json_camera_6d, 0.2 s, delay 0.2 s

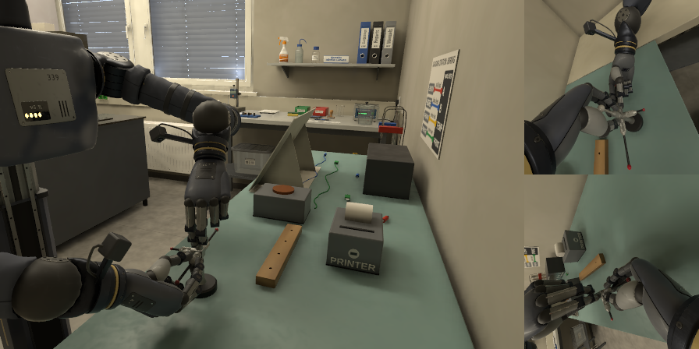R -123 153 565, 29 -27 92, 66 75 1, 4, tips 14 36 124, 24 54 125, 6 56 124, -10 43 56, -22 42 51. L -112 111 591, -1 95 32, -3 -32 95, 11, tips 14 -34 124, 23 -63 126, 6 -57 125, -10 -41 57, -22 -41 51. Camera 1244, 2 -96 -29
{"right": {"position": [-0.123, 0.153, 0.565], "rotation": [0.690, -0.603, -0.401, 0.662, 0.750, 0.012], "gripper": 0.004, "thumb": [0.014, 0.036, 0.124], "index": [0.024, 0.054, 0.125], "middle": [0.006, 0.056, 0.124], "ring": [-0.010, 0.043, 0.056], "little": [-0.022, 0.042, 0.051]}, "left": {"position": [-0.112, 0.111, 0.591], "rotation": [-1.000, -0.005, -0.030, -0.027, -0.317, 0.948], "gripper": 0.011, "thumb": [0.014, -0.034, 0.124], "index": [0.023, -0.063, 0.126], "middle": [0.006, -0.057, 0.125], "ring": [-0.010, -0.041, 0.057], "little": [-0.022, -0.041, 0.051]}}

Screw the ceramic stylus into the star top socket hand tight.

{"right": {"position": [-0.124, 0.156, 0.564], "rotation": [0.692, -0.601, -0.400, 0.660, 0.752, 0.011], "gripper": 0.000, "thumb": [0.014, 0.049, 0.120], "index": [0.022, 0.047, 0.122], "middle": [0.006, 0.053, 0.123], "ring": [-0.010, 0.043, 0.055], "little": [-0.022, 0.042, 0.051]}, "left": {"position": [-0.113, 0.113, 0.589], "rotation": [-0.659, 0.230, -0.716, -0.752, -0.218, 0.622], "gripper": 0.010, "thumb": [0.014, -0.034, 0.124], "index": [0.023, -0.060, 0.126], "middle": [0.006, -0.058, 0.125], "ring": [-0.010, -0.040, 0.062], "little": [-0.021, -0.039, 0.054]}}
